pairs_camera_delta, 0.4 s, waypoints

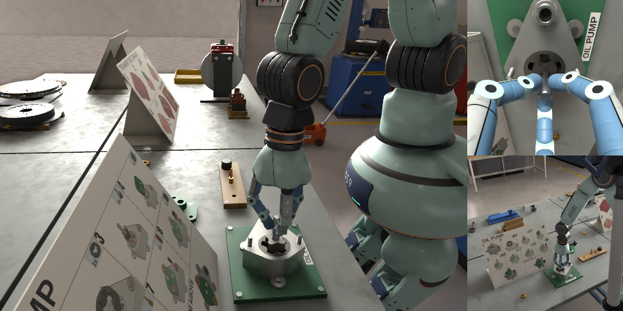R 75 120 561, -3 92 39, 92 18 -36, 8, tips 0 -12 145, 10 6 145, -11 6 145. Base. Camera 456, 2 -89 -45

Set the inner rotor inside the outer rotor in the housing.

position x=+0 y=+3 z=-5 rotation rx=+7.3 ry=-0.1 rz=+0.7 grip=-8 thumb thumb_x=+0 thumb_y=+13 thumb_z=-7 index index_x=-17 index_y=-8 index_z=-10 middle middle_x=+17 middle_y=-11 middle_z=-11 | base forward=+0 left=+0 turn_left=+0.0
